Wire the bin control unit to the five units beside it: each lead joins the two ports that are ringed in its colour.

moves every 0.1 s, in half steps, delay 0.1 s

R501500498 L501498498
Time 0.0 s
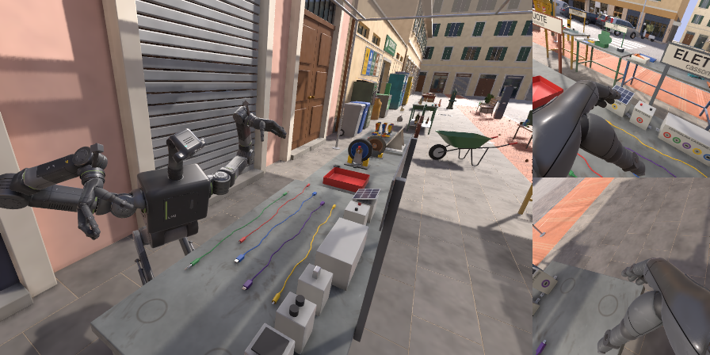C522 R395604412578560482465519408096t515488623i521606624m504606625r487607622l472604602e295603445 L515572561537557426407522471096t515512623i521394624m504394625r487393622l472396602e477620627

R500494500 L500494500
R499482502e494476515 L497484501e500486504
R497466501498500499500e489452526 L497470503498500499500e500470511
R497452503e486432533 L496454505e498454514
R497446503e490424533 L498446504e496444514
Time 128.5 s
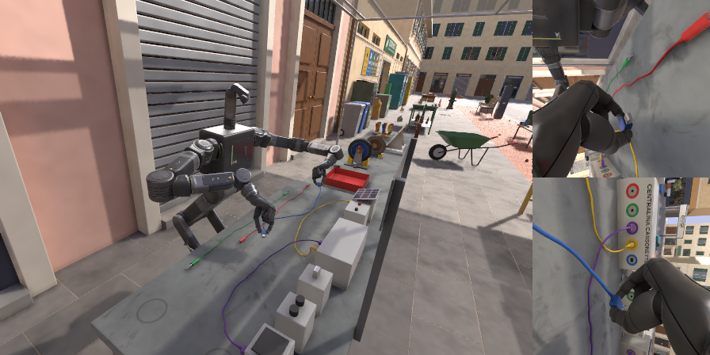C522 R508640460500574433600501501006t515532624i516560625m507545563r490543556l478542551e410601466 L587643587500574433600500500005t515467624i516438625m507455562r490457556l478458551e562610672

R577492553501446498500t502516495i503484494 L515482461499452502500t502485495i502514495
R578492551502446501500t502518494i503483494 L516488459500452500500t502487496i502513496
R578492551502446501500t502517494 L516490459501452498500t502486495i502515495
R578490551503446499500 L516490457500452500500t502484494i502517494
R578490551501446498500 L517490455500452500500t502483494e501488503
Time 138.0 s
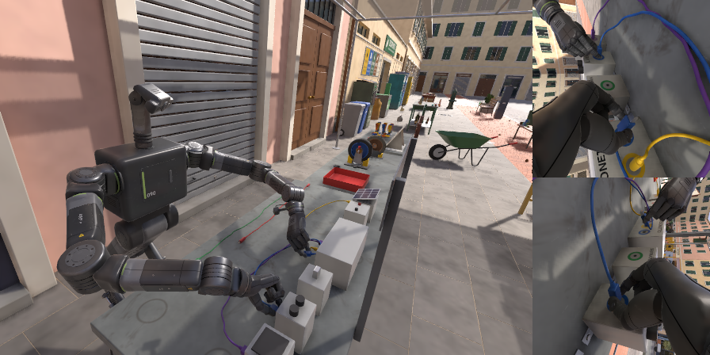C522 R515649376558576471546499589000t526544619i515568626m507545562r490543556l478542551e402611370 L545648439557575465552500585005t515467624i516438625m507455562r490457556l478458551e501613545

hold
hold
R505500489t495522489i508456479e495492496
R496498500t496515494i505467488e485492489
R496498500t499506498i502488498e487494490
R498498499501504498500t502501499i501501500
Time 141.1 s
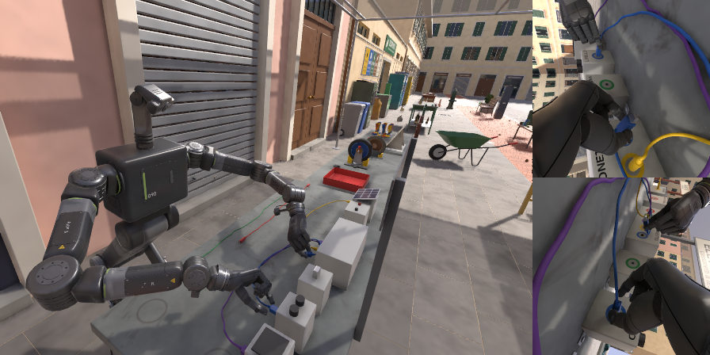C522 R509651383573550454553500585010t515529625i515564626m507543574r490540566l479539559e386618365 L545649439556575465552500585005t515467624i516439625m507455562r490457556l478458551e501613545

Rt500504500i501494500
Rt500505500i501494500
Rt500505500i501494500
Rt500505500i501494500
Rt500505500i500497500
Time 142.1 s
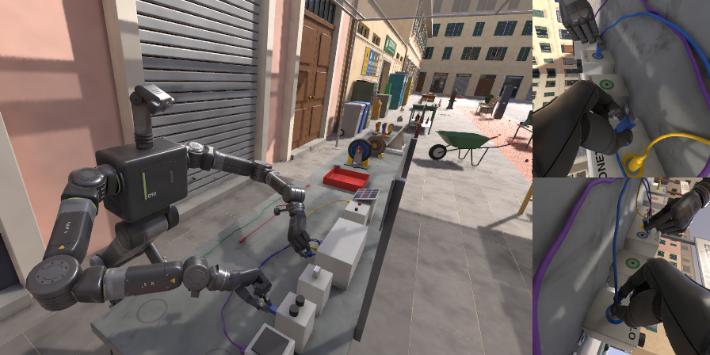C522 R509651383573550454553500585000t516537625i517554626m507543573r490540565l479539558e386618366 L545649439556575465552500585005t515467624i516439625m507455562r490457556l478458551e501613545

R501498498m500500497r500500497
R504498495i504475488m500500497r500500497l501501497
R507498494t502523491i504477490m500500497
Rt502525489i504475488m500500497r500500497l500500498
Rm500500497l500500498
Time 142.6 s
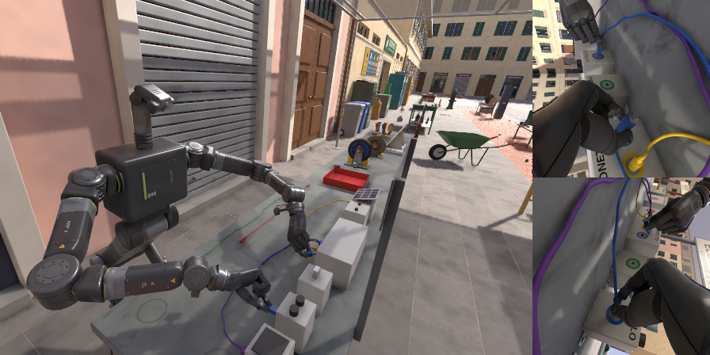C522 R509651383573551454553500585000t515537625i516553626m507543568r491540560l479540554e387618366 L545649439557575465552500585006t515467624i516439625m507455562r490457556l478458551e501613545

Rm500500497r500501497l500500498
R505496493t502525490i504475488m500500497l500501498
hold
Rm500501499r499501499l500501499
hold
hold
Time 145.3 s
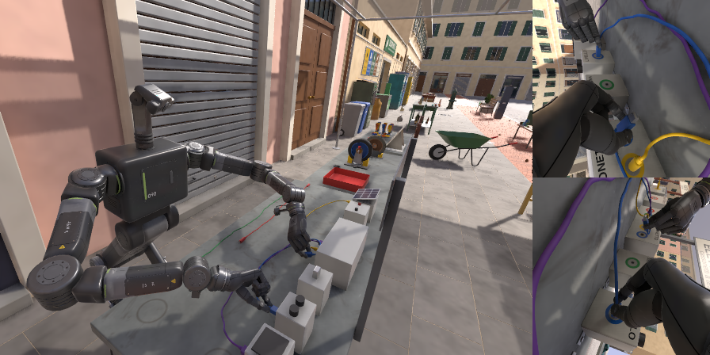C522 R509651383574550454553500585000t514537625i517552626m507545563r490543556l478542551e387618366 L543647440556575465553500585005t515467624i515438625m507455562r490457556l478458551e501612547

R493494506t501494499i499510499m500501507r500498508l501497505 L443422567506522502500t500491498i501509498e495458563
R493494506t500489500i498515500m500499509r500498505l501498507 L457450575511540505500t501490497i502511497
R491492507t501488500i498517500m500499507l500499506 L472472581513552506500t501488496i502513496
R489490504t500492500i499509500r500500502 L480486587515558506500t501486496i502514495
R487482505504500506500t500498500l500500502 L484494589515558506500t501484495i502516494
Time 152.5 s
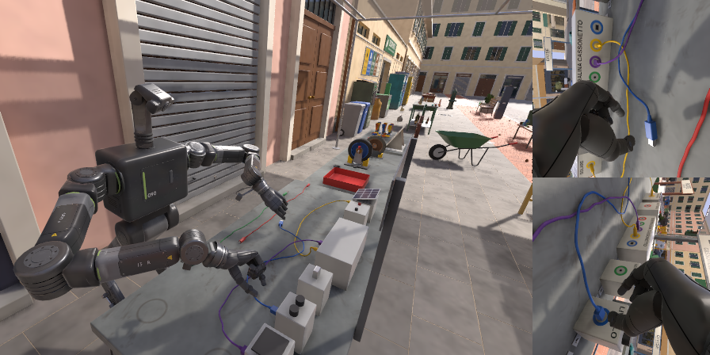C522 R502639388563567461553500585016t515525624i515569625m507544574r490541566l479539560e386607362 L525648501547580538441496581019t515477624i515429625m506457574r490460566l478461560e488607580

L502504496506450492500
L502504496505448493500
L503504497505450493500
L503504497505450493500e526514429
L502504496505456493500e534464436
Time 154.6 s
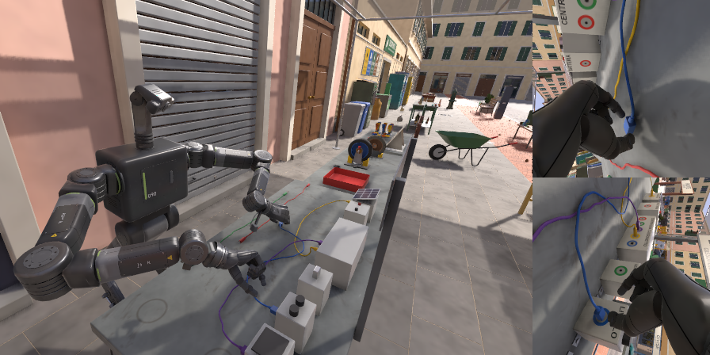C522 R502639388563567461553500585016t515525624i515569625m507544574r490541566l479539560e386607362 L527660505515573567402500521016t515475624i515431625m506456574r490460566l479461560e501604554

hold
Lt500499500
Lt500495500i500505500
hold
Lt500495500i500505500
Lt500496500i500506500
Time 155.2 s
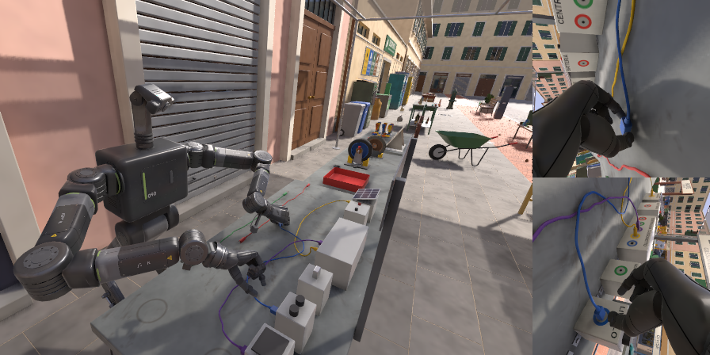C522 R502639388563567461553500585016t515525624i515569625m507544574r490541566l479539560e386607362 L527661505515573567402500522010t515470624i515435626m506456574r490460566l479461560e500604554

Lt500496500i500506500
Lt501495500i501506500
Lt501495498i501506498
Lt501488496i502513495m500500497r500500498l500500498
Lt502483494i503517493r500500497l500500497
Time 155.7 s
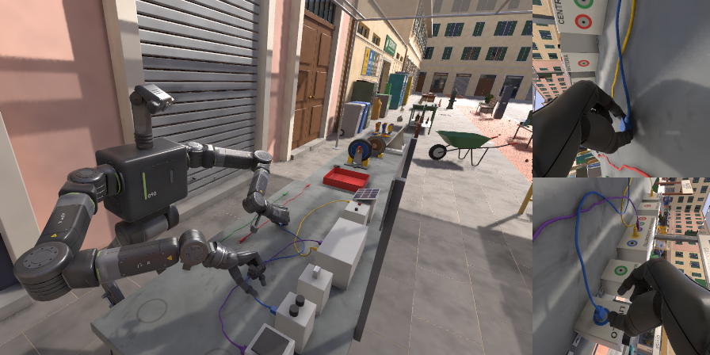C522 R502639388563567461553500585016t515525624i515569625m507544574r490541566l479539560e386607362 L527661505515573567402500522006t515468625i515439626m506456574r490460566l479461560e500604554

Lt501488496i502511496m500500497r500500497l501500497
Lt501492498i501507498m500500497r500500497l501500497
Lm500500497r500500497
Lm500500497r500500497l500500498
Lm500500497r500500497l500500498
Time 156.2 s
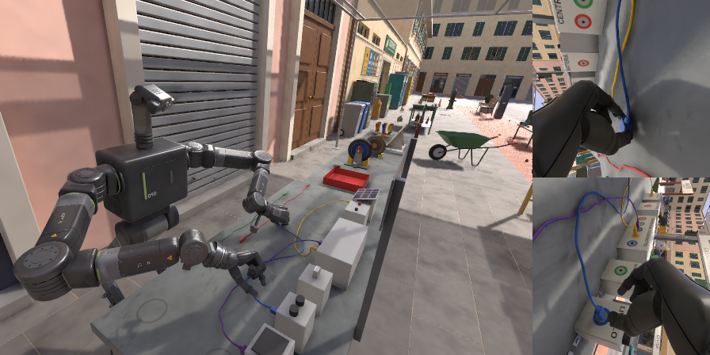C522 R502639388563567461553500585016t515525624i515569625m507544574r490541566l479539560e386607362 L527661505515573567402500522006t515468624i515440625m506455569r490460561l479461555e500604554

hold
L498486499500504500500m500500497r500499498l500499498
L497452497500514500500
L498420490500528500500m500500497r499499498e497456527
L498416480500542500500
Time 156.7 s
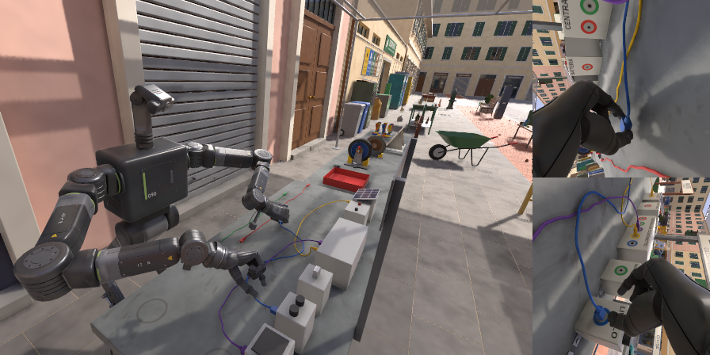C522 R502639388563567461553500585016t515525624i515569625m507544574r490541566l479539560e386607362 L527653504521573565405500531006t515468624i515439625m506455565r490459558l479460552e500600557

L497432466499550502500m500500498r500499499l500499499
L500452454499554502500
L502466444500556500500t501490497i501509497r500498499l500499499
L503478436500558500500t501488496i502511496
L505484433498558499500t501486496i502513496e495488511
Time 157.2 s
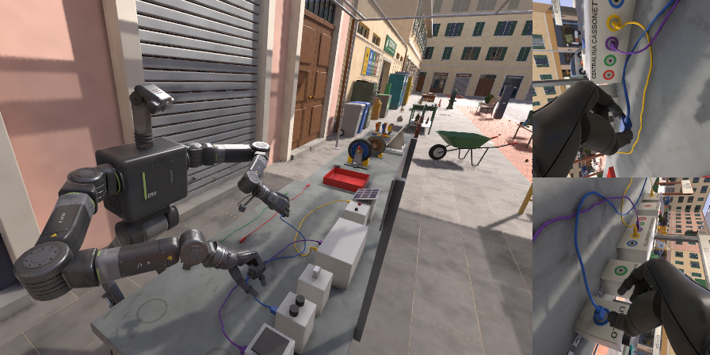C522 R502639388563567461553500585016t515525624i515569625m507544574r490541566l479539560e386607362 L529641491548573548430499571005t515467624i515439625m506455563r490457556l478459551e499594563

L507488433497556501500t502485495i503514495e495490511
L506492435499556502500t502483494i503516494e496492509
L506492435499556502500t502482494i503518494e497496507
L506492435499556502500e498492504
L508492436499556502500
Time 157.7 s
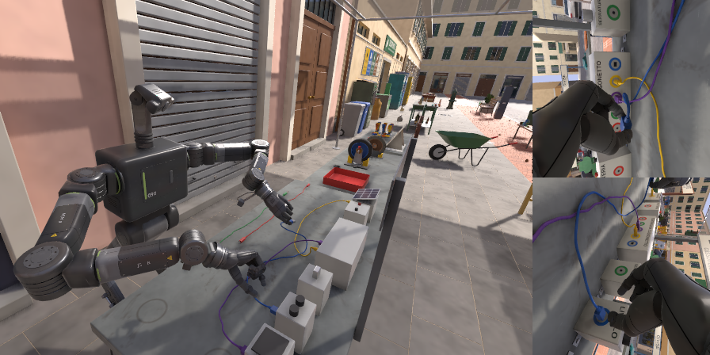C522 R502639388563567461553500585016t515525624i515569625m507544574r490541566l479539560e386607362 L531639473565574520472499596004t515467624i517439626m506455563r490457556l478459551e498592564

L508494436499558502500i502518493
L509492434497558501500
L509494434497558501500
L511496435499556502500
L513498438499554502500
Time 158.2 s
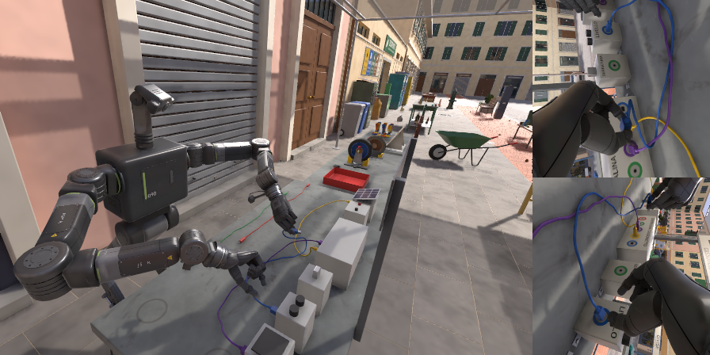C522 R502639388563567461553500585016t515525624i515569625m507544574r490541566l479539560e386607362 L534638455565575487521499598004t515467624i516440625m506455563r490457556l478459551e499589561

L517500444499550502500
L522504453498544499500
L527516457498534499500
L534536462498520499500
L535546469
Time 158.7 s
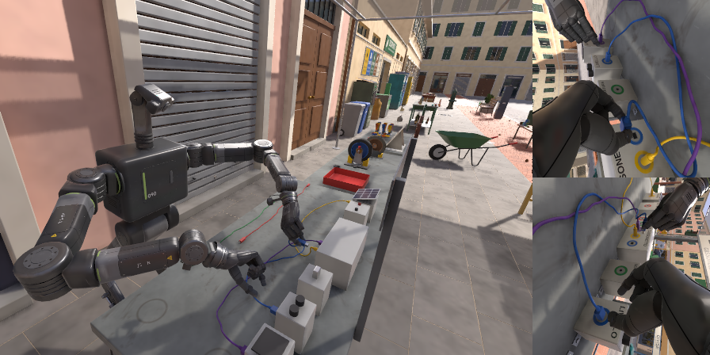C522 R502639388563567461553500585016t515525624i515569625m507544574r490541566l479539560e386607362 L540641443557575466551500586004t515467624i516440625m506455563r490457556l478459551e502589552

L529542478
L516528487t502488496i502512496
L506512496t502493498i501507498m500500499
hold
hold
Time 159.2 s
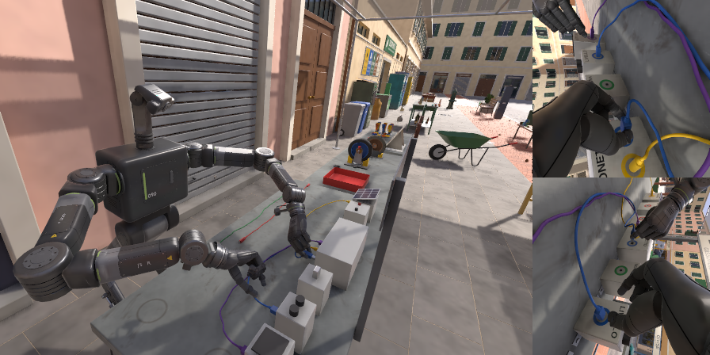C522 R502639388563567461553500585016t515525624i515569625m507544574r490541566l479539560e386607362 L545649438557575465553500585005t515468624i516439626m506455562r490457556l478459551e503597545

Lt501492498
hold
L497496501495502496500
L497496501491504490500
L497500503490504489500
L497504501490504489500
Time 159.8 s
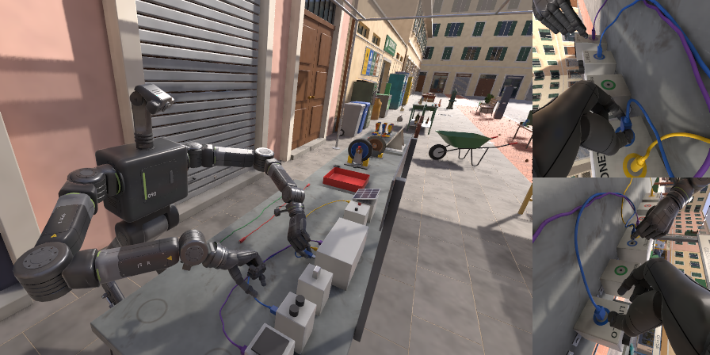C522 R502639388563567461553500585016t515525624i515569625m507544574r490541566l479539560e386607362 L545648438559571461554501584006t515468624i516439626m506455562r490457556l478459551e503599547

L500506500491504490500
L500506500495504491500
hold
L497500501498500499500
L497498501498500499500
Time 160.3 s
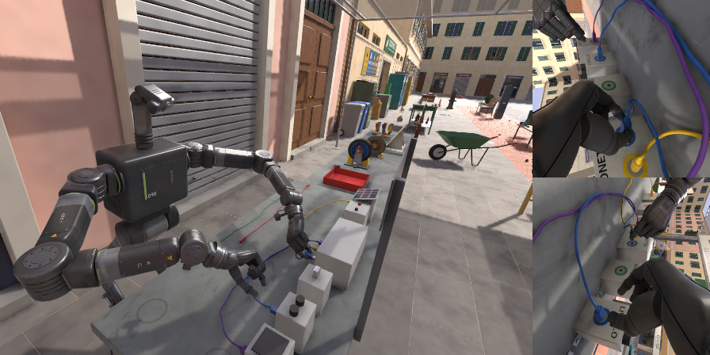C522 R502639388563567461553500585016t515525624i515569625m507544574r490541566l479539560e386607362 L546650438562565457556501583006t515468624i516439626m506455562r490457556l478459551e502601548

hold
hold
L501496498
L503496497
L509498495
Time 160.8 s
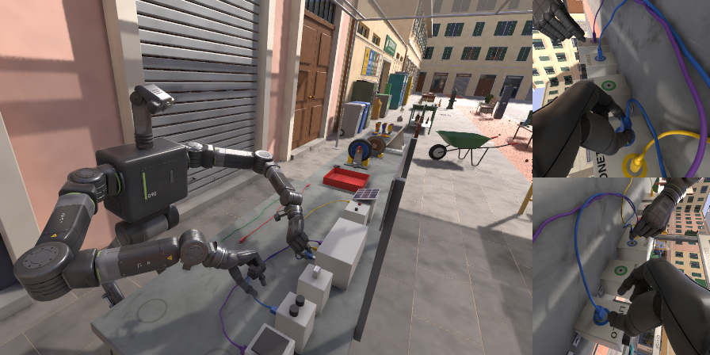C522 R502639388563567461553500585016t515525624i515569625m507544574r490541566l479539560e386607362 L546650438562564456556502583006t515468624i516439626m506455562r490457556l478459551e502602548

L509498495
L506498496
hold
L500498500t500491497i501509497m500500501
Lt500489497i502511497
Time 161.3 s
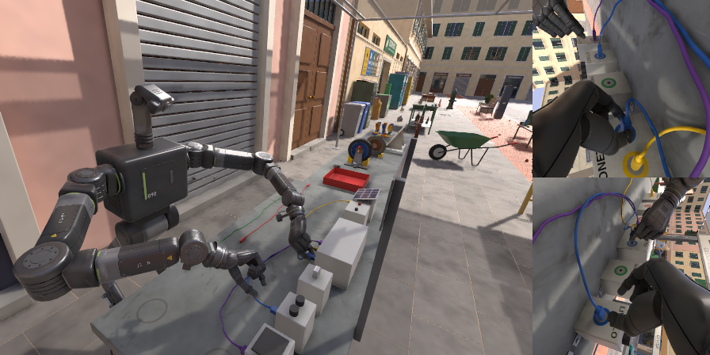C522 R502639388563567461553500585016t515525624i515569625m507544574r490541566l479539560e386607362 L548650437562565456556502583005t516468624i516439626m506455562r490457556l478459551e502603547

Lt499491497i501509497
L503498499t500485495i502515494m500500501
L510498498t502476491i504524490r500500501l500500501
L514498497t503470487i506529486
L515498496t503468485i506531484r499500500l501500500
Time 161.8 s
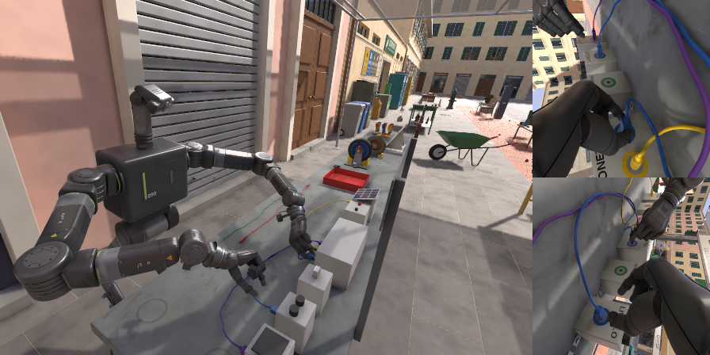C522 R502639388563567461553500585016t515525624i515569625m507544574r490541566l479539560e386607362 L549650437562565456556502583004t515467624i517440625m506455564r490457557l478459552e502604546

L513498495t503467484i505533482m500500499
L517496496l500500499
L520496498
L523498497
L526498496
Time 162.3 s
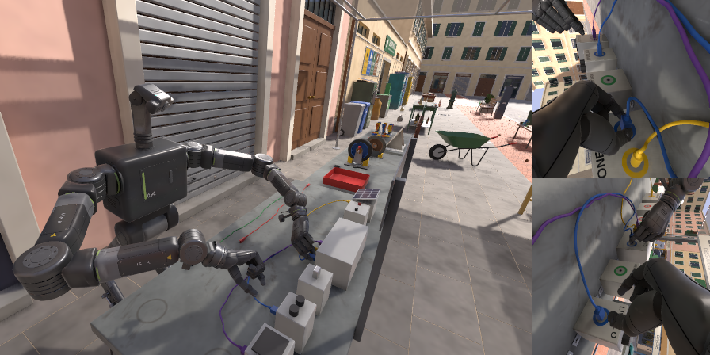C522 R501639388563567461553500585016t515525624i515569625m507544574r490541566l479539560e386607362 L550650437562565456557502582003t516465623i517439625m506455563r489457556l478459551e502605545

L528498495
L527498498
hold
hold
hold
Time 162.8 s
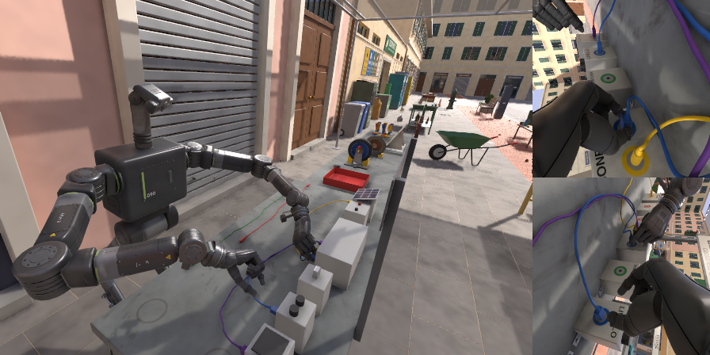C522 R501639388563567461553500585016t515525624i515569625m507544574r490541566l479539560e386607362 L551650436561565455558502582002t517464623i517438625m506455563r489457556l478459551e502606543

L515498500
L506500502
L497500503499498497500
L490500502
L493498501
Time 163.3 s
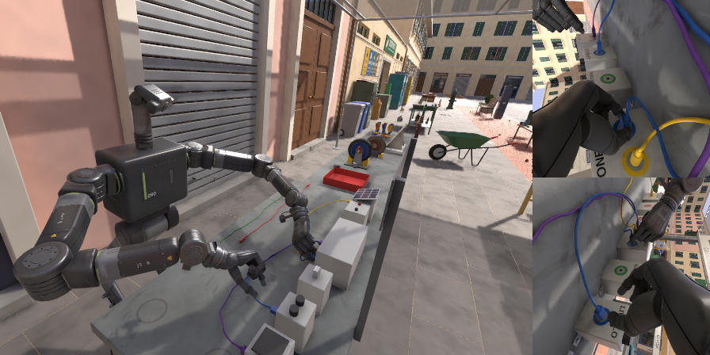C522 R502639387563567461553500585016t515525624i515569625m507544574r490541566l479539560e386607362 L551650436562564456557502582002t516464623i516438625m506455563r489457556l478459551e502605545

L498498499t504471487i505532484m500499500r500499499
Lt504475489i505529487e502492496
Lt503482494i503521492m500499499l500499499
Lt502486495i502517494
Ll501500500
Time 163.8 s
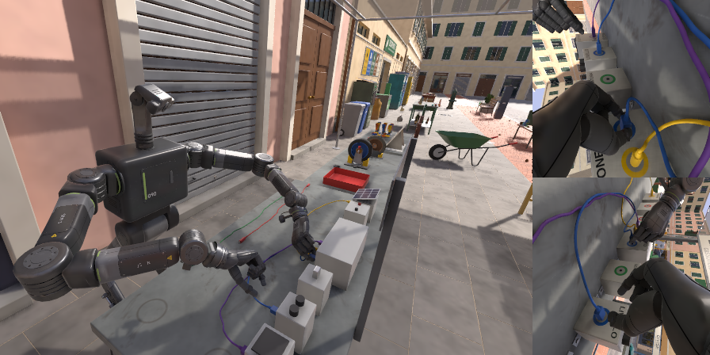C522 R502639388563567461553500585016t515525624i515569625m507544574r490541566l479539560e386607362 L550650436562564456557502582004t515466623i515438625m506454562r489456556l478458550e503604545

Lm500500501
L497496501t501492498i501509498l501500500
R497496501 Lt501500500i501500500m500500499l499500500
R495496502 L497494503t500501500i500499500m500500499
R495494502 L494494504t500501500i500499500
R494494504 L494492504t500502500i500499500
R491490505 L491490505t500503500i500498500m500500501r500500501
R486496498502510501500t500498500i500502501 L483482514500496500500t500506500i500495499m500500502r500501502l501500501
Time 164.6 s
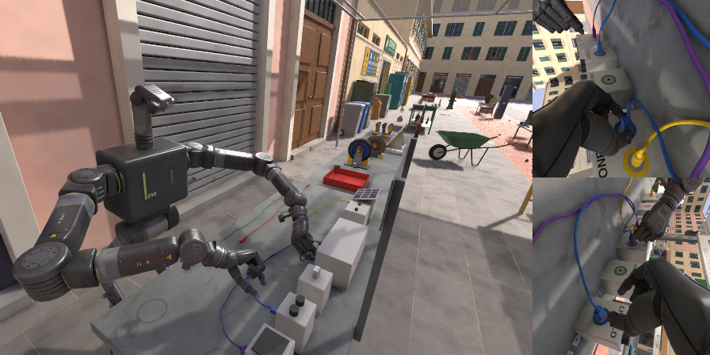C522 R501638388563567461553500585016t515525624i515569625m507544574r490541566l479539560e385607362 L550649437562564456557502582008t515468624i516436626m506454561r489456556l477458550e502603546

R476504485502528501500 L469468532500488500500t500508500i500493499m500500504r500501503l501501503
R470510478502536501500t500498500 L465462541502480501500i500495500m500502508r500502506l502502506
R470504483503534499500 L470472539501474503500m500501506r500501503l502503505e492454538
R473500486503528499500 L478484532500472504500m500500506r501503504l501501504e492492529
R477500488500526500500 L483490530498470504500t500501501m500500505r501502504l500500503e490520533
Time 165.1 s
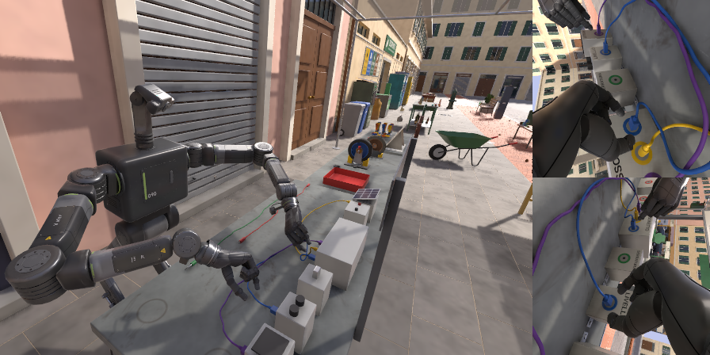C522 R495640384552568449571499571019t515523624i515571626m507544574r490541566l479539560e381610362 L543643445568565466544501590019t515477624i515429626m506456569r490459561l479461556e501593555

R470500485502532501500 L489490541498464504500m500501504e488542534
R462500482502540501500 L492490555498454504500m500500502r500500502
R455498478502546501500 L494490565498448504500m500500501r500499502l501500501
R453498478502546501500 L496492566498448504500
R454500476502546501500 L498494566500448504500
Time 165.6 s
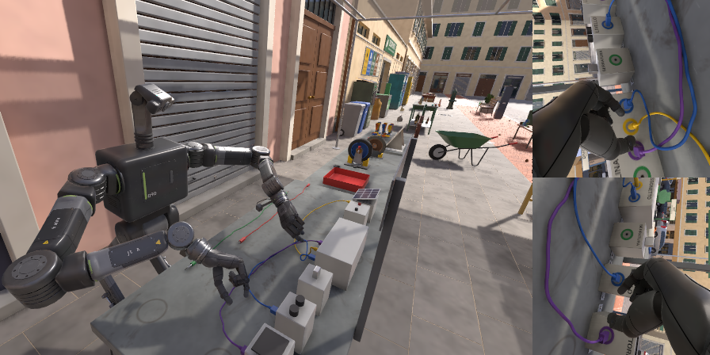C522 R485640379533569436590498544020t515523624i515571626m507544574r490541566l479539560e379613362 L541642459573567491509504600020t515477625i516429626m506456574r491460566l479461559e497601564

R456502475502548501500 L498496565500446504500
R457502477504548502500 L498498565501446503500
R456500477504546502500e512502503 L498498565501448503500
R456498477502546501500e512500503 L499498567500448504500
R456500475502546501500e514502504 L500496565500448504500
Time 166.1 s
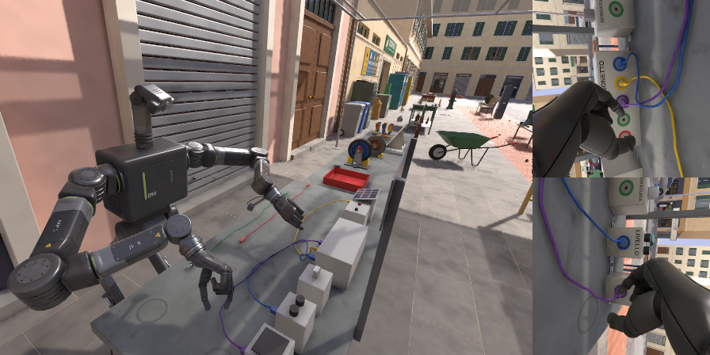C522 R473641372504571430600498504020t515523624i515571626m507544574r490541566l479539560e381615363 L541641477567570524463503593020t515477625i516429626m506456574r491460566l479461559e496603566

R456502475502546501500 L500496565500448504500
R455502472502548501500 L498498565500448504500e503496493
R455500472504548502500 L500498565500448504500e503494493
R455498474504546502500 L500498565502448505500e504490495
R455500474501538503500 L500498565503458503500e499490506
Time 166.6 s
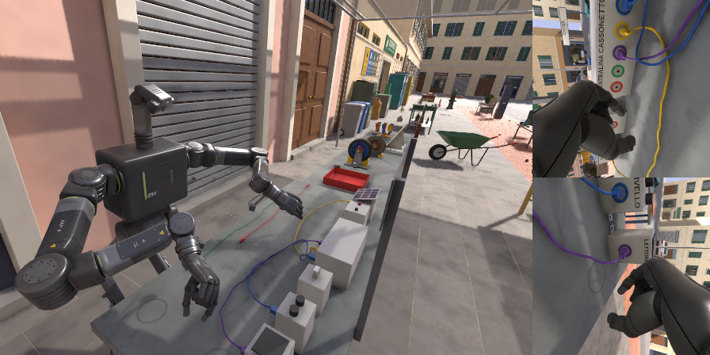C522 R461641365476573436593499463020t515523624i515571626m507544574r490541566l479539560e384617364 L541641495547573550426502567020t515477625i516429626m506456574r491460566l479461559e497602566

R456500475501528503500 L499496563501472503500
R469500482500516500500 L499498543500484500500
R483498493500506500500 L498498519
hold
hold
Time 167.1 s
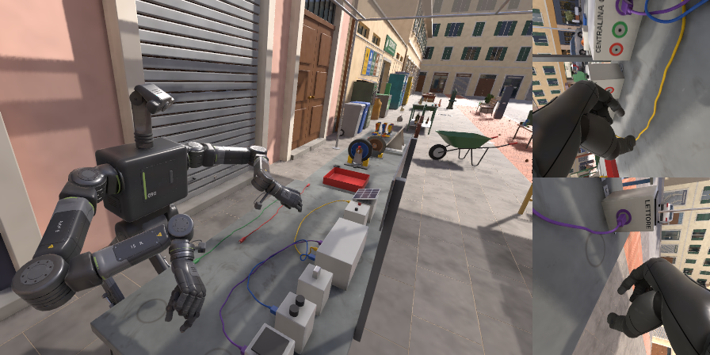C522 R453642361465573442585500448020t515523624i515571626m507544574r490541566l479539560e382617364 L541641506536573558414501552020t515477625i516429626m506456574r491460566l479461559e495601569

L498498499
B500501500
B498506500
B496514500
B494522500
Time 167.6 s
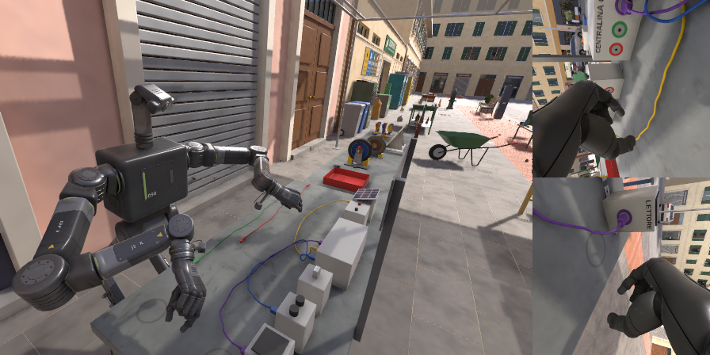C522 R454642362465574442585500448020t515523624i515571626m507544574r490541566l479539560e383617366 L541641506536573558415500552020t515477625i516429626m506456574r491460566l479461559e496601571

B492530500
B489537500
B487544500
B486550500
B484555500
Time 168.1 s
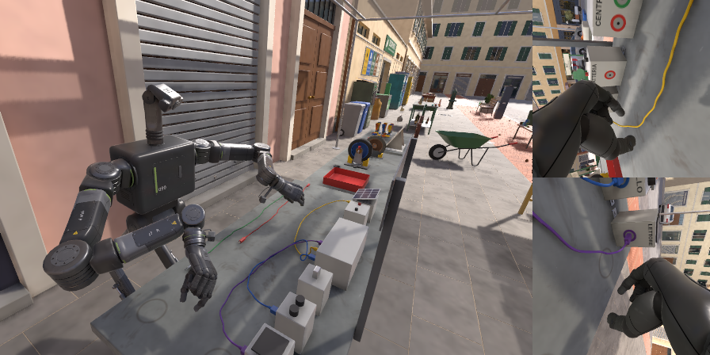C522 R459642381465573442585500448020t515523624i515571626m507544574r490541566l479539560e389617387 L547641526536573558415501552020t515477625i516429626m506456574r491460566l479461559e502601592

B483559500
B482562500
B482565500
B481566500
B481568500
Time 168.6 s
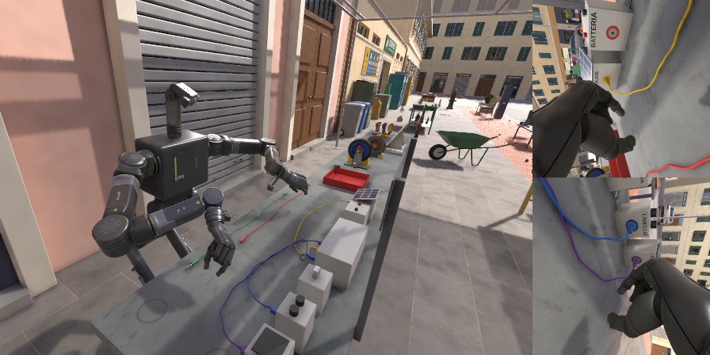C522 R468642410465573442585500448020t515523624i515571626m507544574r490541566l479539560e397617413 L555641555536573558415501552020t515477625i516429626m506456574r491460566l479461559e510601618

B481566500
B481565501
B482562501
B484558500
B485553500
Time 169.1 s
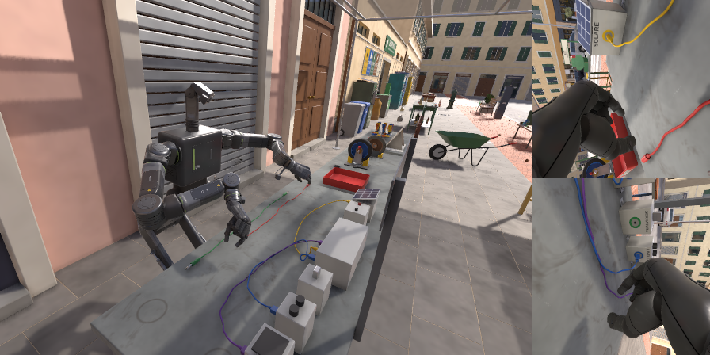C522 R480642449465573442585500448020t515523624i515571626m507544574r490541566l479539560e409617454 L567641593536573558414501552020t515477625i516429626m506456574r491460566l479461559e522601659

B486548500
B488542500
B490536500
B492528500
B494521500
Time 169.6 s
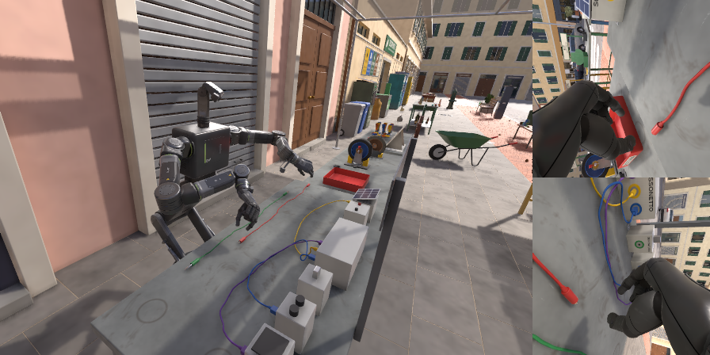C522 R487641471465573442585500448020t515523624i515571626m507544574r490541566l479539560e415617475 L574641616536573558414501552020t515477625i516429626m506456574r491460566l479461559e529601680

B496513500
hold
hold
hold
hold
